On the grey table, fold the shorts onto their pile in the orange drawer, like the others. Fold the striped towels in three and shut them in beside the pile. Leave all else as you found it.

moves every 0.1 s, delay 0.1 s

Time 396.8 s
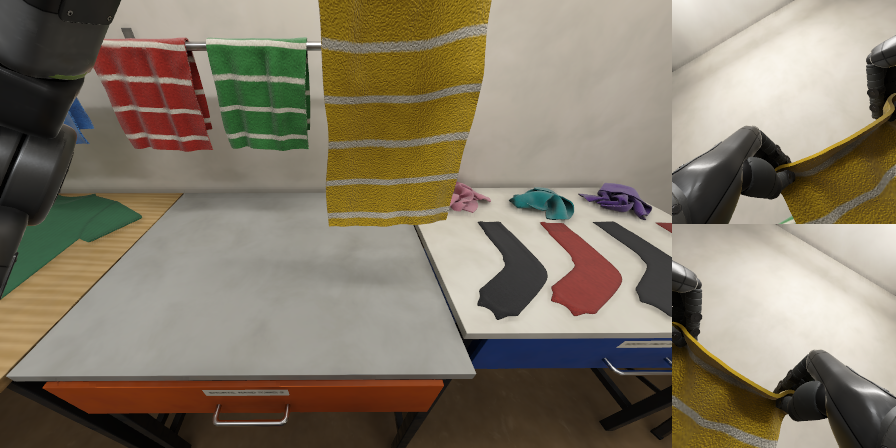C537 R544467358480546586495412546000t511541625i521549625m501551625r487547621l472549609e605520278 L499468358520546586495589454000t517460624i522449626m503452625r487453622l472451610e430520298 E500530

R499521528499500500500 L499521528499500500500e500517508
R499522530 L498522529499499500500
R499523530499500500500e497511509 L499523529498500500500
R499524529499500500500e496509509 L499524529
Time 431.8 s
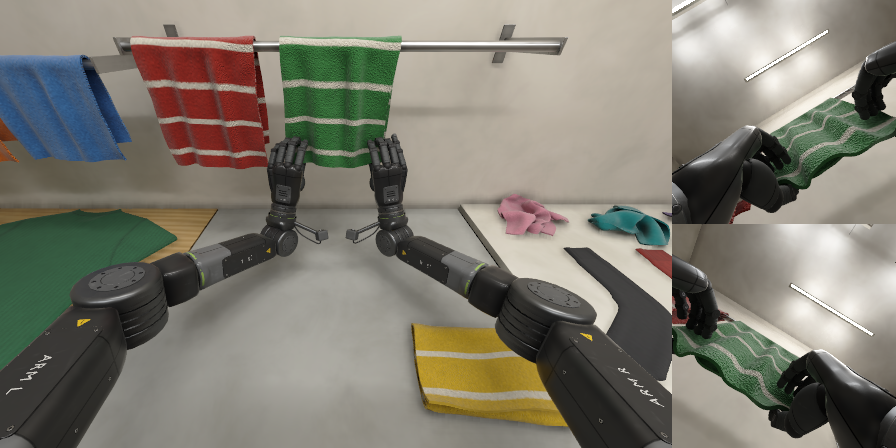C537 R522555394481455587495412453027t515522625i521565626m504564625r487564622l472590609e575584301 L481554394521455587495588547024t515475624i521436625m504435625r487436621l472436609e425577304 E500530

R501501499t500505500i500494500m500495500r500494500 L500500499t500495500i500504500m500505500r500505500l500505500
R501502500t500505500i500494500m500495500r500494499 L500502500t500495500i500504500m500505500r500505500l500505500
R500502500t500505500i500494500m500495500r500494499 L500503500t500495500i500504500m500505500r500505500l501505500
R500501500t500505500i500494500m500495500r500494500 L500502500t500495500i500504500m500505500r500505500l501506500
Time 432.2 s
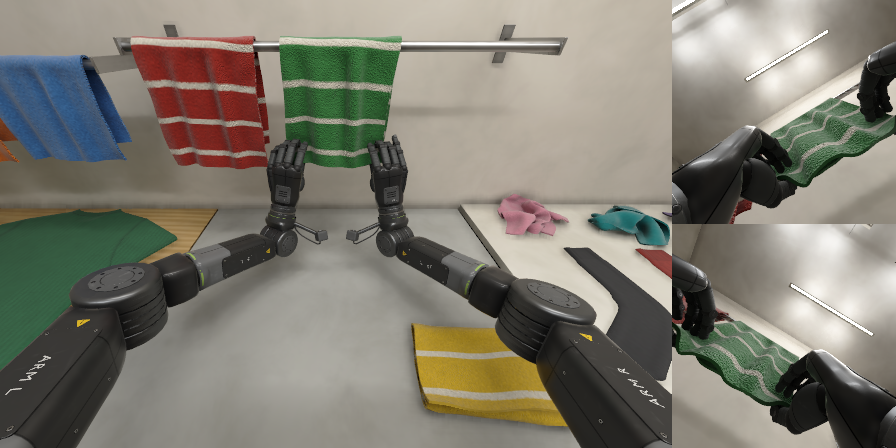C537 R522556395481455587495412453015t515528625i521558626m504558625r487557622l472590609e575584301 L481555394521455587495588547013t515469624i521440625m504442625r487442622l472442609e425577304 E500530

R500501500t500505500i500494500m500495500r500495500 L500501500t499495500i500504500m500505500r500505500l500505500
R500501500t500505500i500493499m500495500r500495500 L500501500t499495500i500504500m500506500r500505500l500505500
R500502500t499505500m500495500r500496500 L500502500t500495500i500505500m500506500r500505500l500504500
Rt499506500m500494500 L500501500t500494500i500505500m500506499r500505500
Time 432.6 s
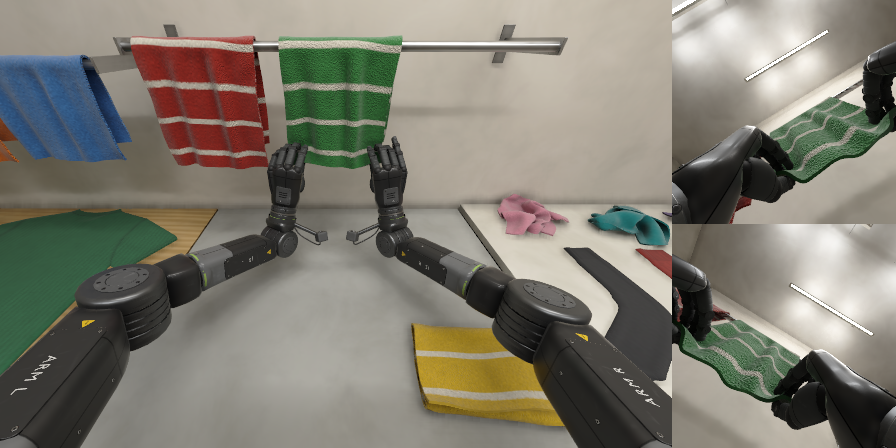C537 R522557395481455587495412453003t516533625i521551626m504552626r487550622l472590609e574584301 L481556395521455587495588547002t515463625i521445625m504447626r487448622l472448609e426578304 E500530

Rt500509497i500495498m500497498 Lt500492499i500506499
Rt502526490i499486494m501492495l501499500 Lt500496499i500507498
Rt504539481i497479490m502488493 Lt501480493i499511496m501508496
Rt505544477i495478488m502487493l500498501 Lt503466484i498518492m502512494
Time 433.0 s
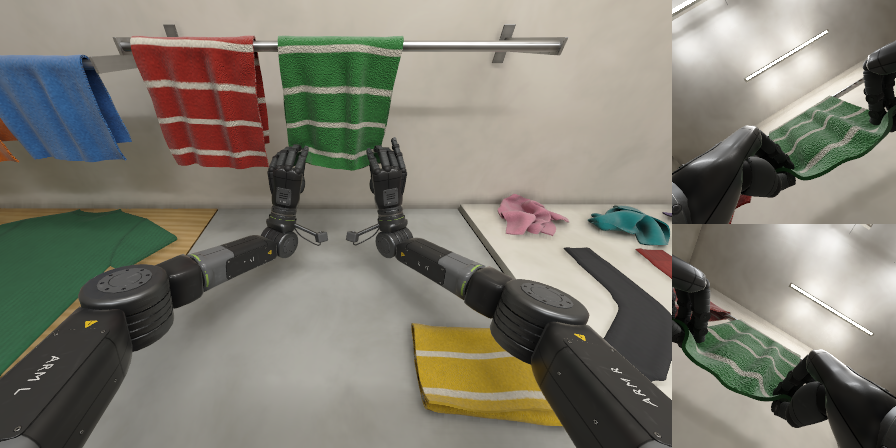C537 R522558395481455587495412453001t516533625i523548625m503550626r487547622l472590609e573585301 L481557395521455587495588547000t515463626i522447626m503449627r487453622l472451609e427578304 E500530

Ri493479489l500497501 Lt505456475i497524488m502515492
Ri495477488l500498501
hold
Rm503488493l500501500
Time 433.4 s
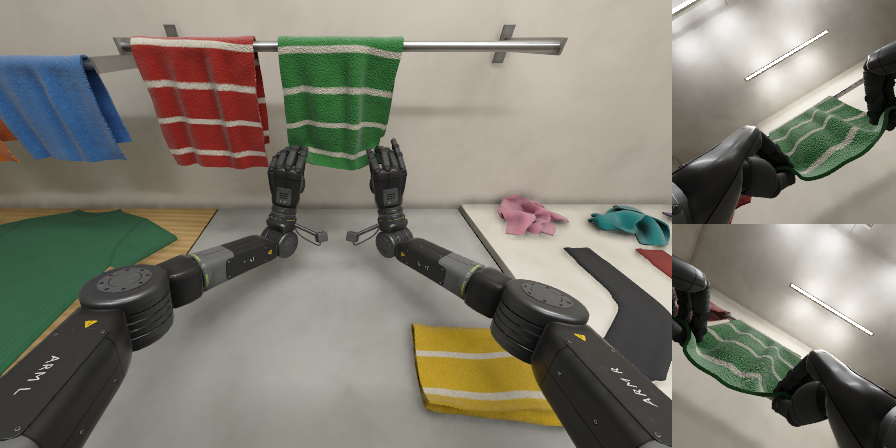C537 R522558395481455587495412453000t516536625i522550626m502548625r487547622l472587610e573585301 L481557395521455587495588547000t516461625i521447626m504451627r487453622l472451609e427578304 E500530

Lt505457476
hold
hold
Rm500487493 Li497525488
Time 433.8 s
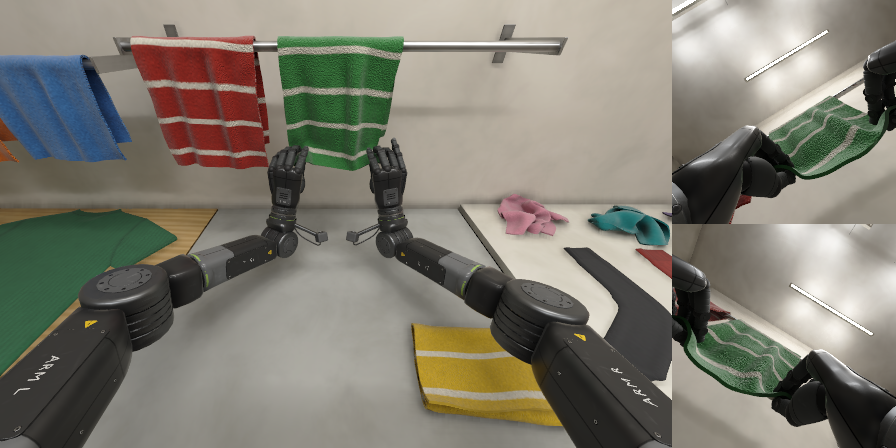C537 R522558395481455587495412453000t516536625i522550626m505549626r487547622l472588610e573585301 L481557395521455587495588547000t516461625i521447626m503452626r487453622l472451609e427578304 E500530

R499498498 L500498498
hold
R500498498
hold
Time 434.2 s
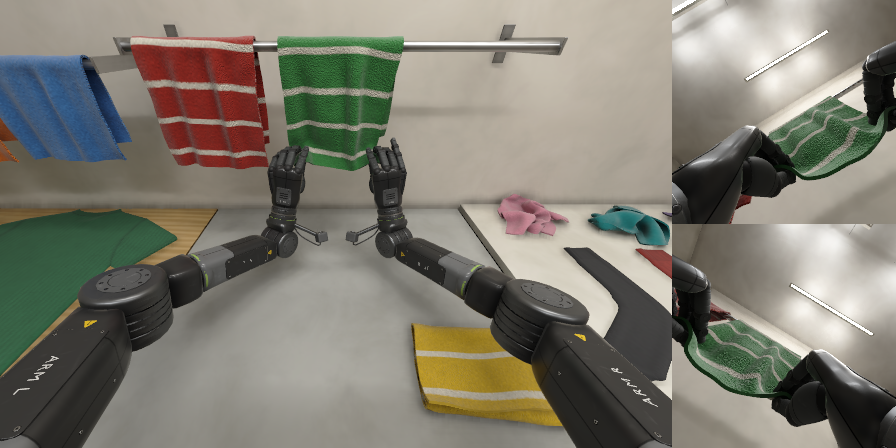C537 R522558395481455587495412453000t516536625i522550626m504548626r487547622l472588610e573585301 L481556395521455587495588547000t517461625i522447626m503453626r487453622l472451609e426578304 E500530

hold
hold
hold
hold
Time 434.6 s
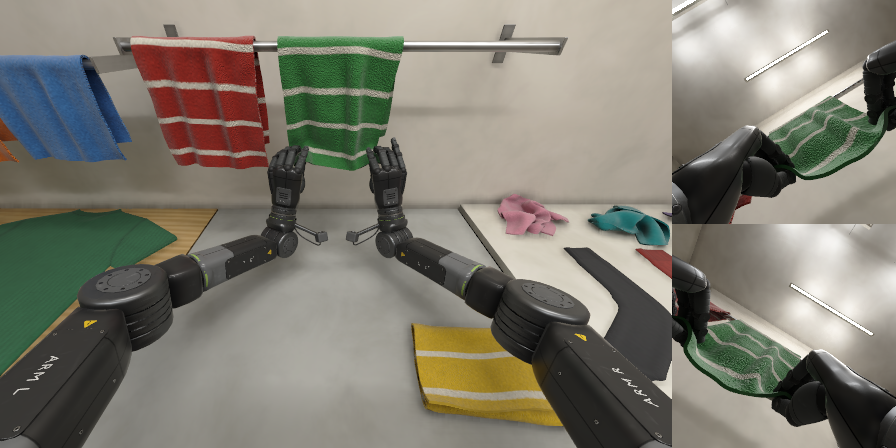C537 R522557395481455587495412453000t516536625i522550626m504548626r487547622l472588610e574585301 L481556395521455587495588547000t517461625i522447626m503453626r487453622l472451609e426578304 E500530

B492500500
B478500500
B462500500
B452500500
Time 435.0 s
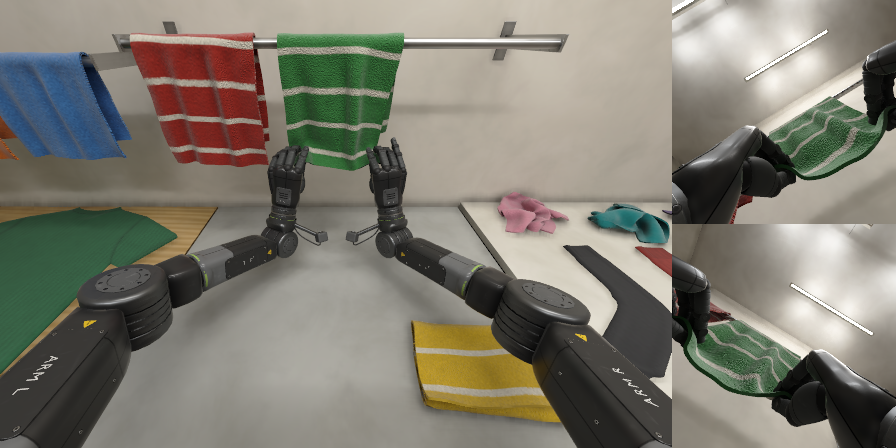C538 R522558394481456588495411454000t516536625i522550626m504548626r487547622l472588610e574584298 L481557394521456587495588546000t517461625i522447626m503453626r487453622l472451609e426578301 E500530

B448500500
B451500500
B462500500
B477500500
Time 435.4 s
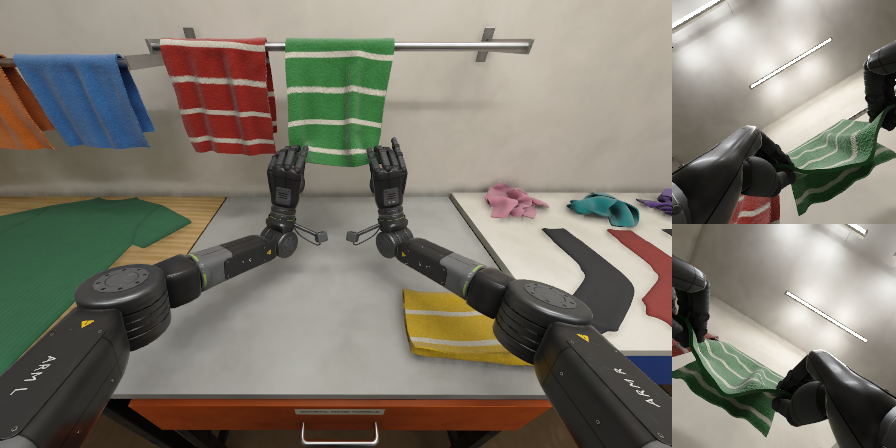C537 R522557395481454587495412453000t516536625i522550626m504548626r487547622l472588610e574585302 L481556395521454586495588548000t517461625i522447626m503453626r487453622l472451609e426578305 E500530

hold
hold
hold
hold
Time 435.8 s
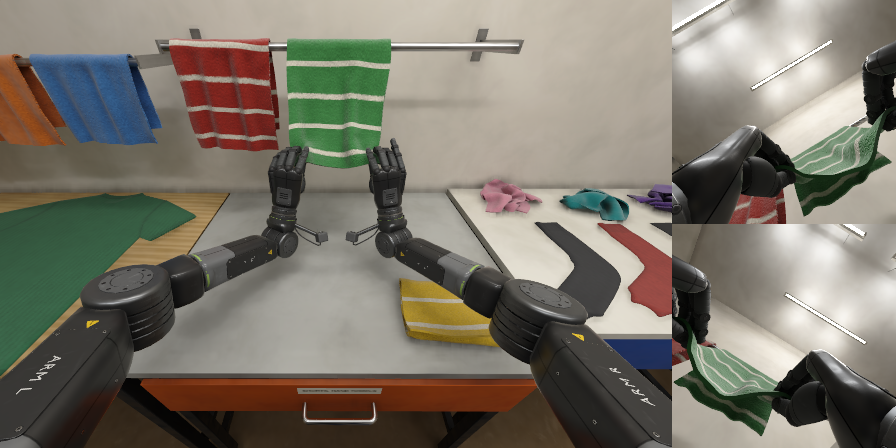C537 R522558396481455587495412453000t516536625i522550626m504548626r487547622l472588610e573585301 L481557395521455587495588547000t517461625i522447626m503453626r487453622l472451609e427579304 E500530

hold
hold
hold
hold
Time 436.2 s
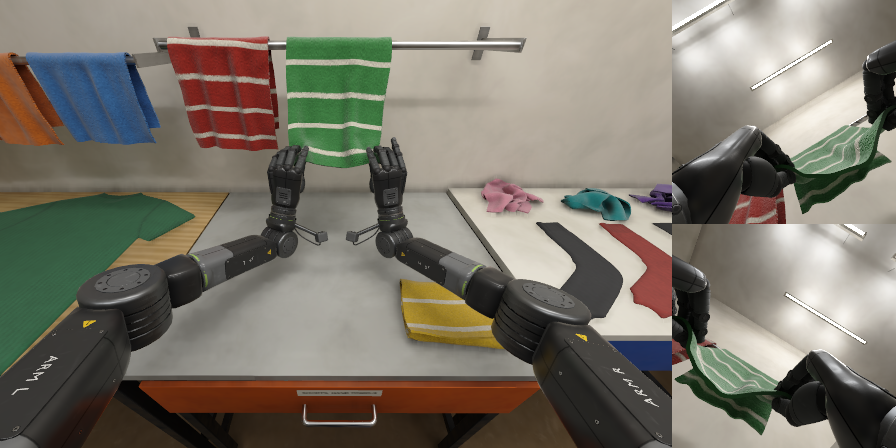C537 R522557395481455587495412453000t516536625i522550626m504548626r487547622l472588610e574585301 L481556395521455587495588547000t517461625i522447626m503453626r487453622l472451609e426578304 E500530

hold
hold
hold
hold
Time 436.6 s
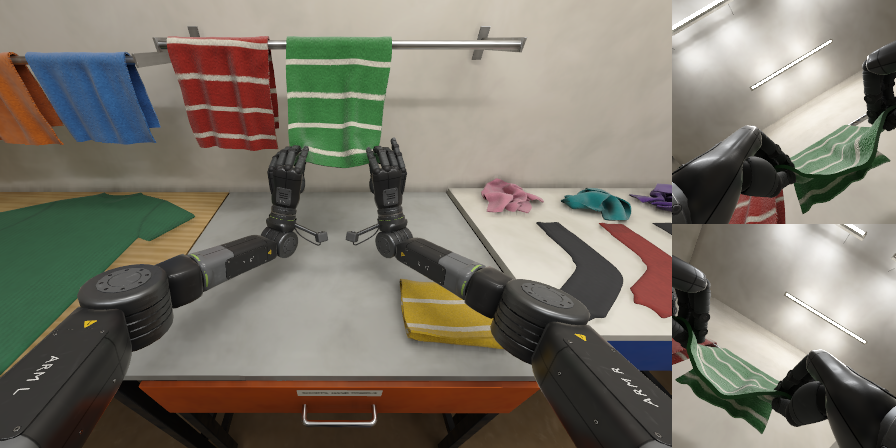C537 R522558395481455587495412453000t516536625i522550626m504548626r487547622l472588610e573585301 L481557395521455587495588547000t517461625i522447626m503453626r487453622l472451609e426578304 E500530

hold
R501488489496500500500 L499488490496500500500
R501476479492500500500 L499477480492500500500
R502467471490500500500 L498468473490500500500
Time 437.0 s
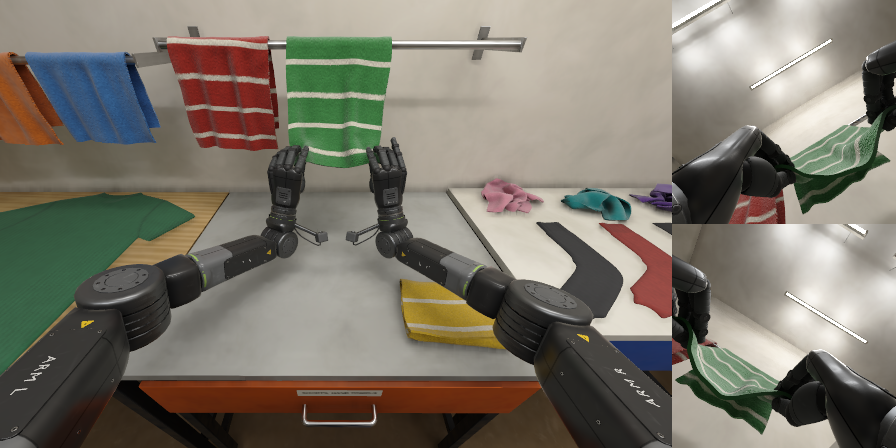C537 R522555393482458589495410457000t516536625i522550626m504548626r487547622l472588610e582583298 L481554392521458589495590543000t517461625i522447626m503453626r487453622l472451609e418576302 E500530

R501466470489500500500 L499467471489500500500
R501466472488500500500 L499467473488500500500
R500467474489499500500 L499468475489501500500e473481489
R500466476490499500500e521486493 L499467477489501500500e478479490
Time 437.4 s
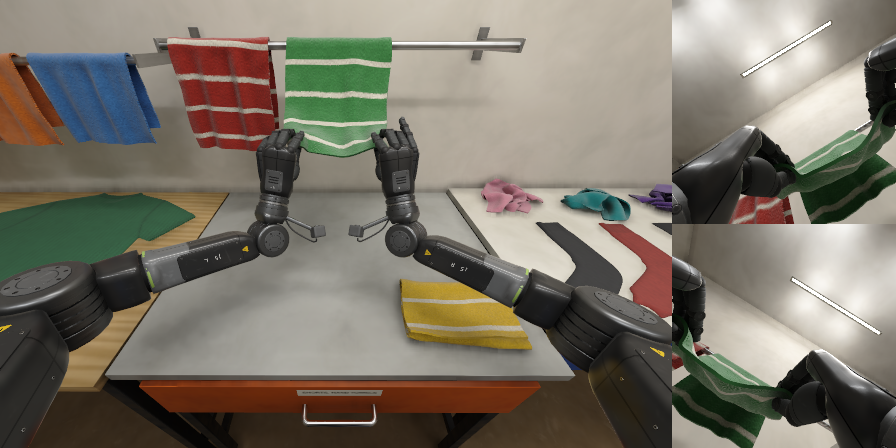C537 R523543383482472594495405470000t516536625i522550626m504548626r487547622l472588610e593582295 L480543383520472594495595530000t517461625i522447626m503453626r487453622l472451609e407571299 E500530

R501465476489500500500e518482494 L499465477489500500500e481479491
R500464477489500500500e514480496 L499466478489500500500e485479491
R500464478489500500500e511477498 L499465479490500500500e487477492
R500465480490500500500e509474499 L499464481490500500500t504456475e490475493
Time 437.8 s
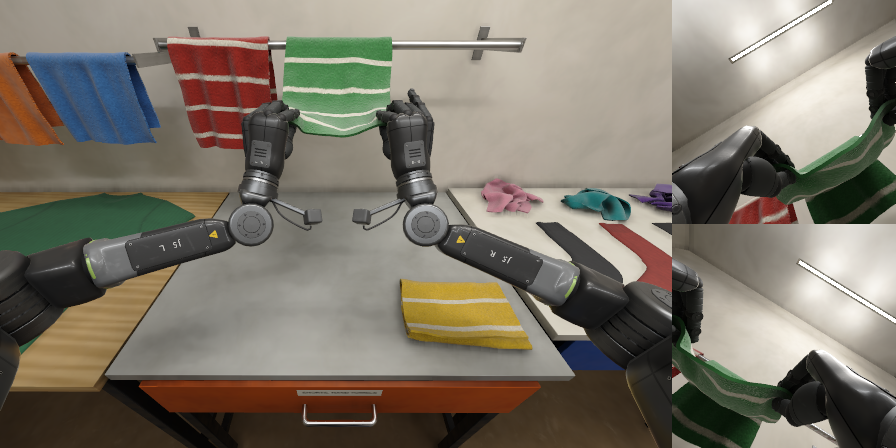C537 R523530374482487597495401486000t516536625i522550626m504548626r487547622l472588610e601575292 L480530374521487597495599514000t517461625i522448626m503453626r487453622l472451609e398562294 E500530

R500464481490500500500e507471500 L499464482490500500500e492474493
R500463482490500500500e505469500 L499463482490500500500e493472493
R500463482490500500500e504468499 L499464482491500500500e494471493
R500462483491500500500e502465498 L499462483491500500500e495469493
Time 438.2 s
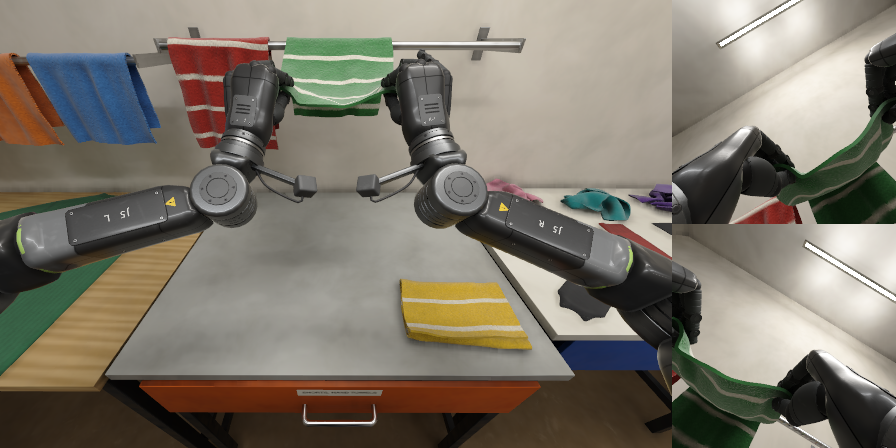C537 R523516366482501598495400500000t516536625i522550626m504548626r487547622l472588610e604563291 L479516367521501598495600500000t517461625i522448626m503453626r487453622l472451609e395551292 E500530

R500462483491500500500 L499462483490500500500e498467491
R500462483490499500500e500478499 L499461484490500500500e499467490
R500461484490499500500e497465496 L499461484491500500500e501467489
R499462486490500500500e497458494 L499461485491500500500
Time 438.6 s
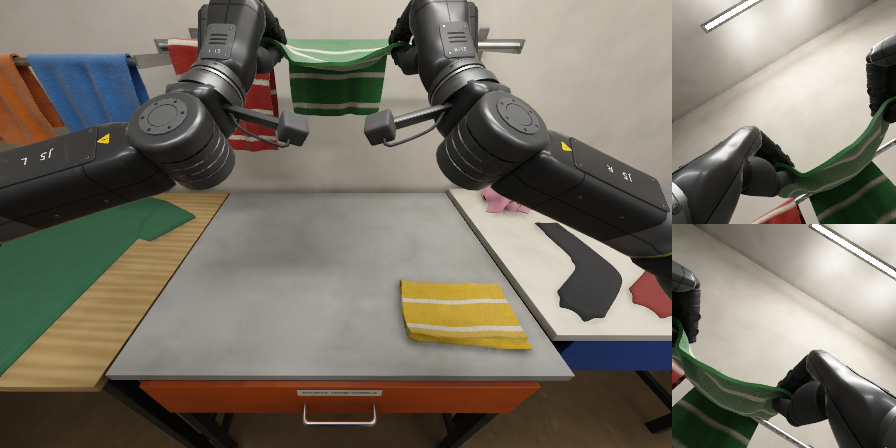C537 R523501360481514597495401513000t516536625i522550626m504548626r487547622l472588610e604550291 L479502361521514597495599486000t517461625i522448626m503453626r487453622l472451609e394538288 E500530

R500460485491501500500 L498461486490500500500
R500459485491500500500 L498458486490500500500
R500460487490500500500 L499460487490500500500
R500459488490500500500 L499459487491500500500e511469488
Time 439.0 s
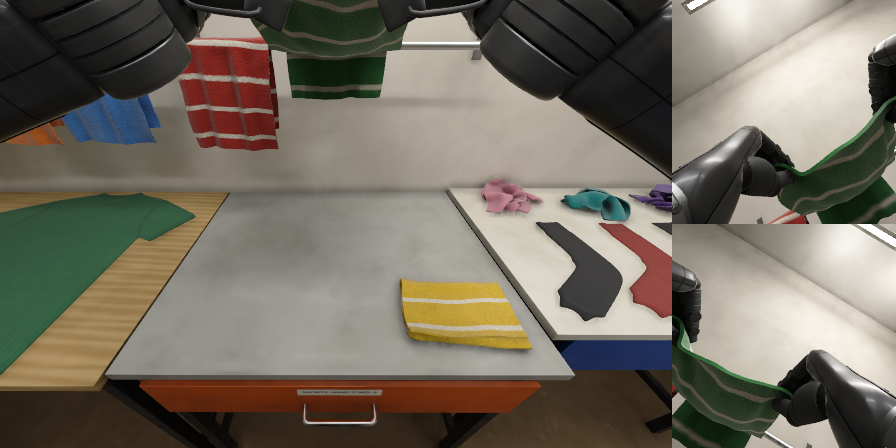C537 R523485354481527594495404527000t516536625i522550626m504548626r487547622l472588610e602534289 L478485355521528594495596473000t517461625i522448626m503453626r487453622l472451609e395525283 E500530

R499458488491500500500 L499458488491500500500e512470488
R499458489491500500500 L499457489491500500500e515471489
R499459490491500501500 L499459490491500500500e518473491
R500471493494500501500 L499471493494500500500e514481493
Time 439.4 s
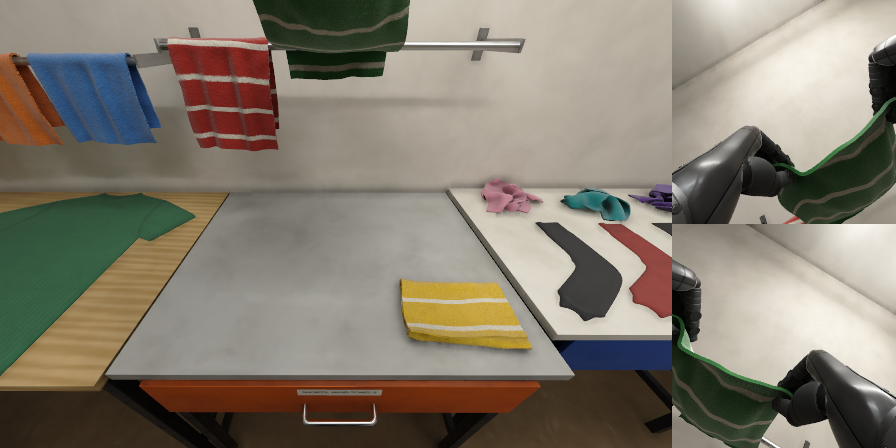C537 R522469350482540590495408540000t516536625i522550626m504548626r487547622l472588610e595520286 L478469351521540589495592460000t517461625i522448626m503453626r487453622l472451609e400512279 E500530

R500487497 L500487496497500500500
hold
R500499500500500500500
hold
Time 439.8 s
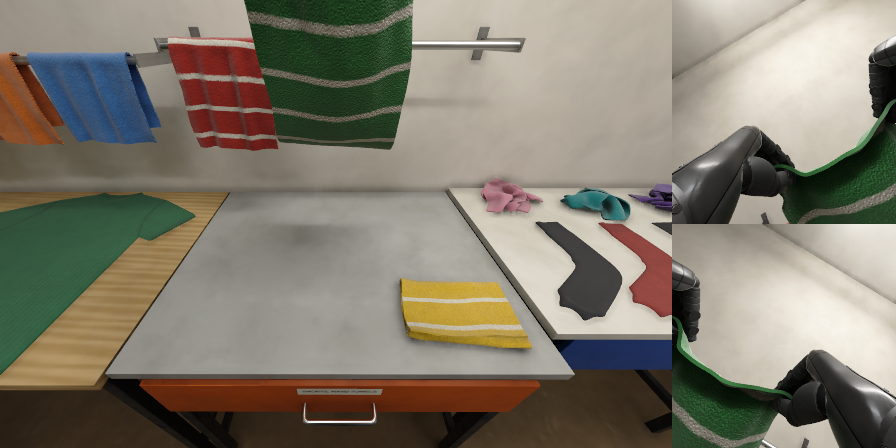C537 R522462349481545587496411545000t516536625i522550626m504548626r487547622l472588610e591514285 L478462349521546586494589454000t517461625i522448626m503453626r487453622l472451609e404507277 E500530

hold
hold
hold
hold
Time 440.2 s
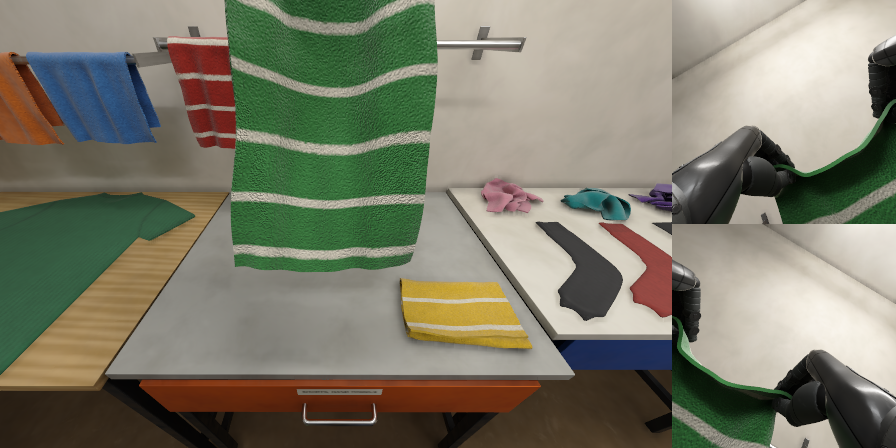C537 R522462348481545587495411545000t516536625i522550626m504548626r487547622l472588610e591514285 L478462349521545587494589455000t517461625i522448626m503453626r487453622l472451609e404507277 E500530

hold
hold
hold
hold
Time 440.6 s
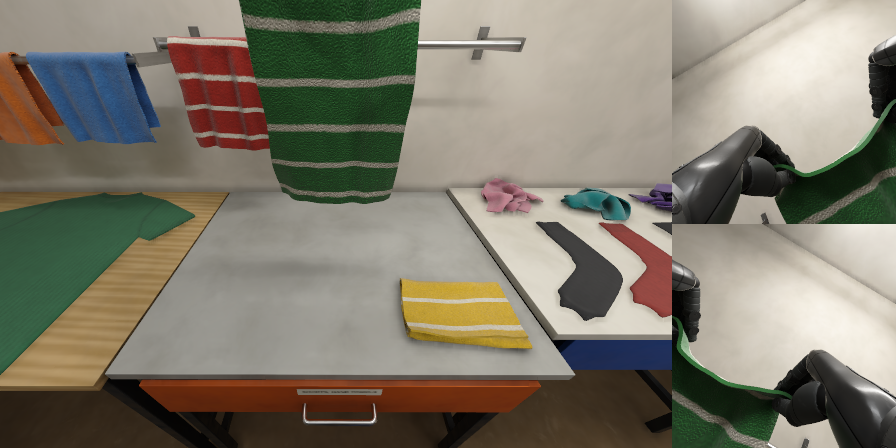C537 R522462349481545587495411545000t516536625i522550626m504548626r487547622l472588610e591514284 L478462349521545587494589455000t517461625i522448626m503453626r487453622l472451609e404507276 E500530

hold
hold
hold
hold
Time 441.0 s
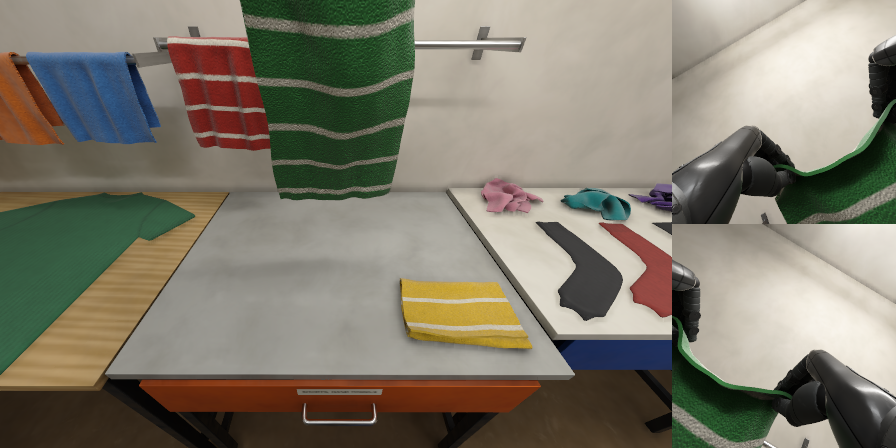C537 R522462349481545587495411545000t516536625i522550626m504548626r487547622l472588610e591514284 L478462349521545587494589455000t517461625i522448626m503453626r487453622l472451609e404507277 E500530

hold
hold
hold
hold
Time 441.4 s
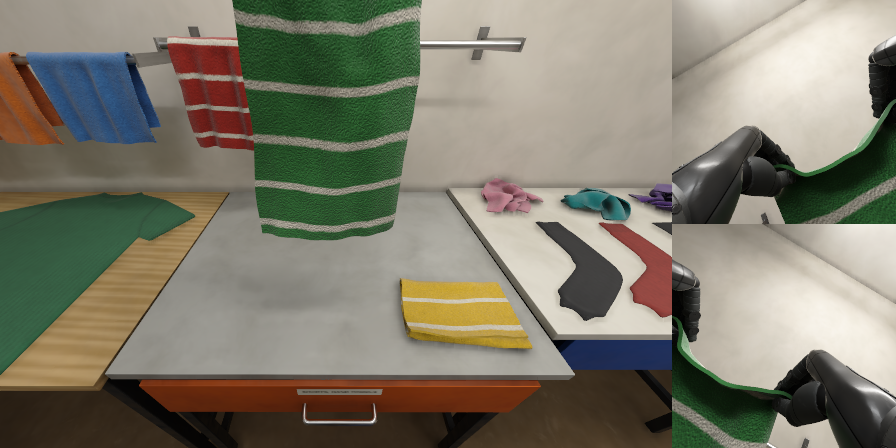C537 R522462349481545587495411545000t516536625i522550626m504548626r487547622l472588610e591514284 L478462349521545587494589455000t517461625i522448626m503453626r487453622l472451609e404507277 E500530

hold
hold
hold
hold
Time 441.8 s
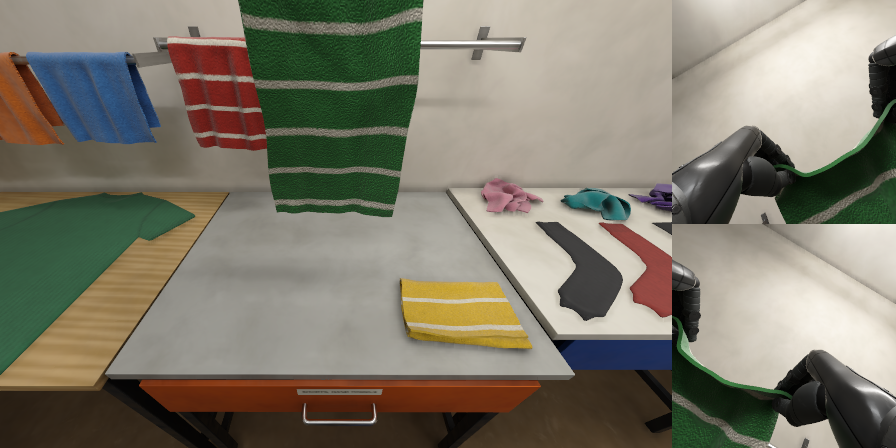C537 R522462349481545587496411545000t516536625i522550626m504548626r487547622l472588610e591514284 L478462349521545587494589455000t517461625i522448626m503453626r487453622l472451609e404507277 E500530

hold
hold
hold
hold
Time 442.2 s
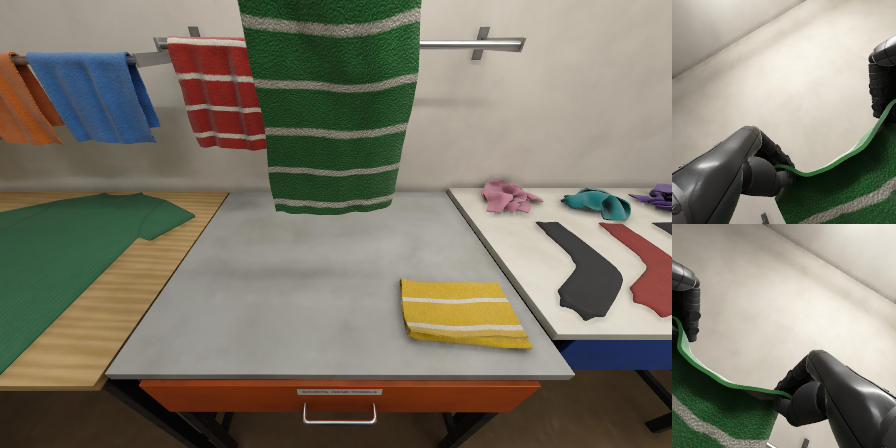C537 R522462349481545587495411545000t516536625i522550626m504548626r487547622l472588610e591514284 L478462349521545587494589455000t517461625i522448626m503453626r487453622l472451609e404507277 E500530

hold
hold
hold
hold
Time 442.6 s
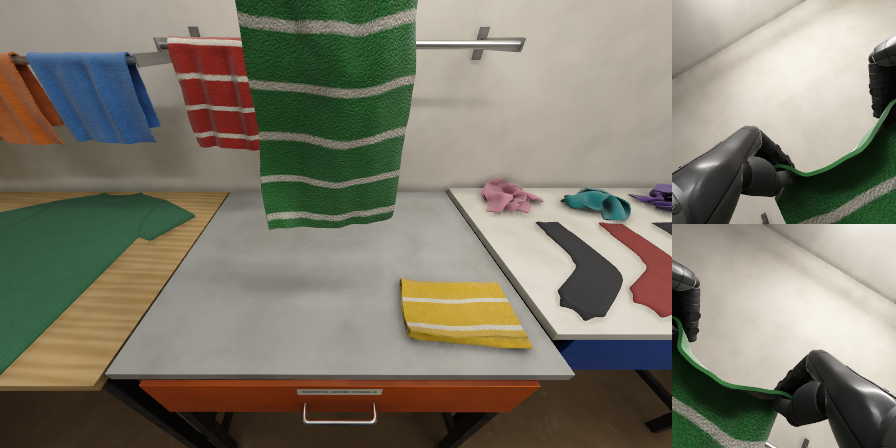C537 R522462349481545587495411545000t516536625i522550626m504548626r487547622l472588610e591514284 L478462349521545587494589455000t517461625i522448626m503453626r487453622l472451609e404507277 E500530

hold
hold
hold
hold
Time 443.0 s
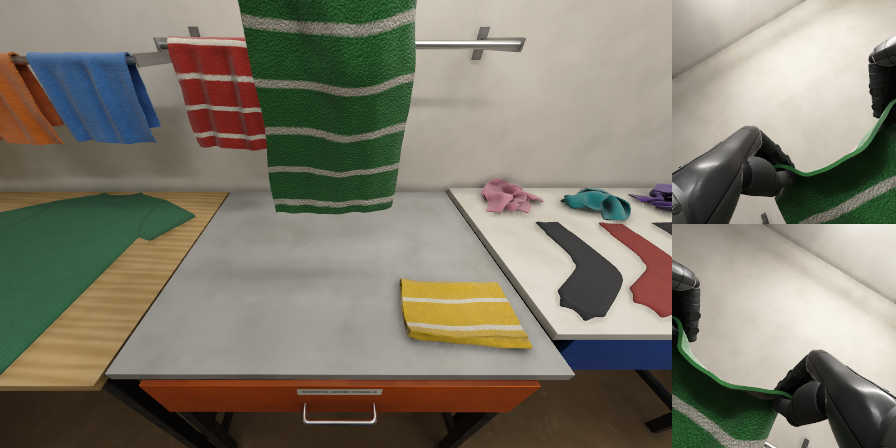C537 R522462349481545587495411545000t516536625i522550626m504548626r487547622l472588610e591514284 L478462349521545587494589455000t517461625i522448626m503453626r487453622l472451609e404507277 E500530

hold
L500499499
R500500500 L499500501
R500501503 L499501503
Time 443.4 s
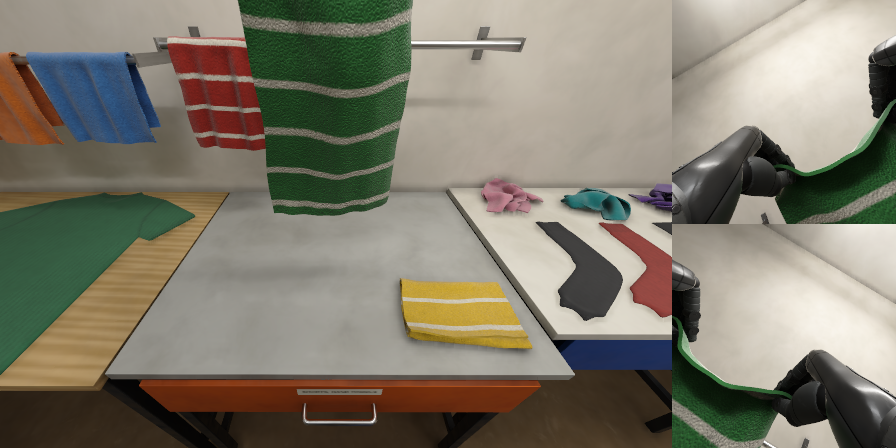C537 R522462349481545587495411545000t516536625i522550626m504548626r487547622l472588610e591514284 L478462349521545587494589455000t517461625i522448626m503453626r487453622l472451609e404507277 E500530

R500504508 L499503508
R500505512e500502502 L499505512
R501508517499500500500 L499508516499500500500
R501509519 L499509519
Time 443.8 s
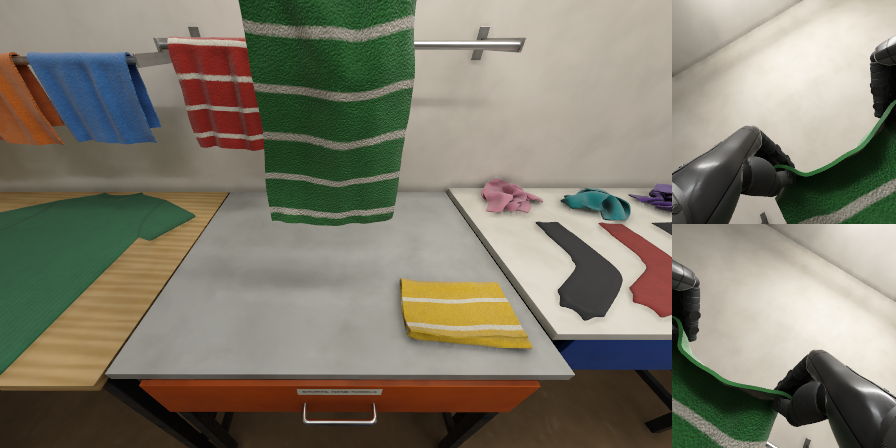C537 R522464352481545587495411545000t516536625i522550626m504548626r487547622l472588610e591515285 L477463353521545587494589455000t517461625i522448626m503453626r487453622l472451609e404509278 E500530

R501512523499500500500 L499511523
R500512525 L499513525
R500514527499500500500 L499514527499500500500
R500516528 L499516529
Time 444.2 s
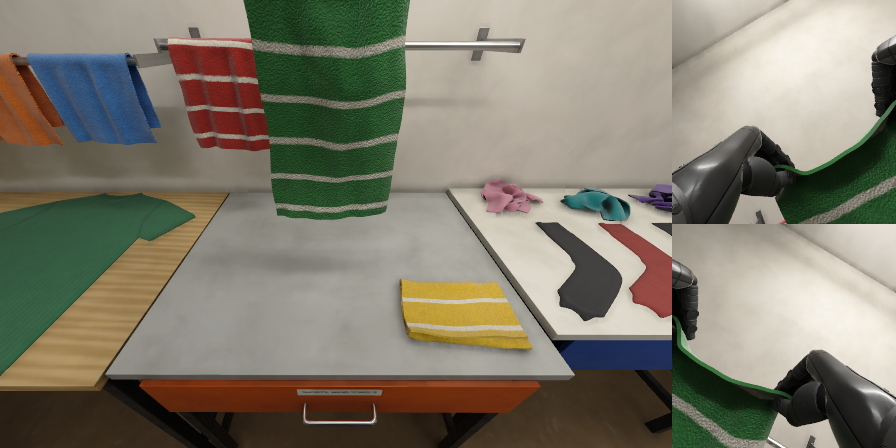C537 R522469362481547586495412547000t516536625i522550626m504548626r487547622l472588610e590519288 L477469362521546586494588454000t517461625i522448626m503453626r487453622l472451609e405512282 E500530

R501517529499500500500 L499517530499500500500e506509511
R501518530 L499518530499500500500e506508510
R500519530499500501500 L499518529499500500500e507509511
R500520530 L499521529499500500500e507512512
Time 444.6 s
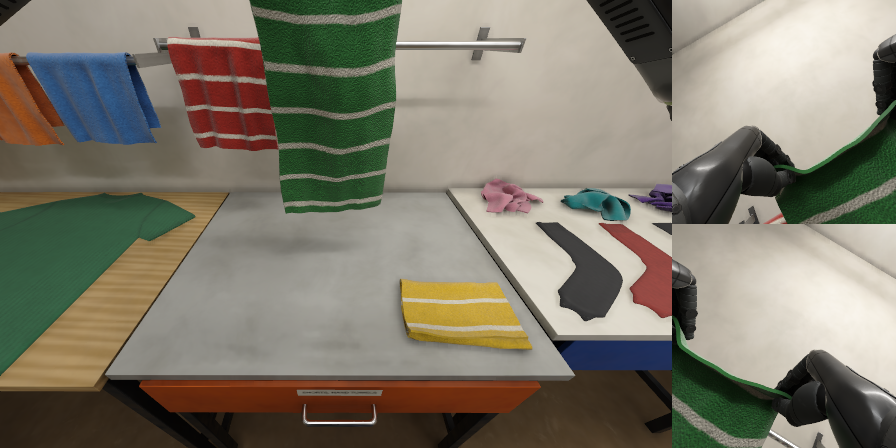C537 R523476375481548586495412548000t516536625i522550626m504548626r487547622l472588610e588524292 L476476375521548585494588452000t517460625i522448626m503453626r487453622l472451609e407516286 E500530

R501521529499501500500 L499521529499500500500e508512512
R501522528498500500500 L499522528499500500500
R500521525 L499522525499500500500
R501522523499500500500e495510506 L499522522498500500500
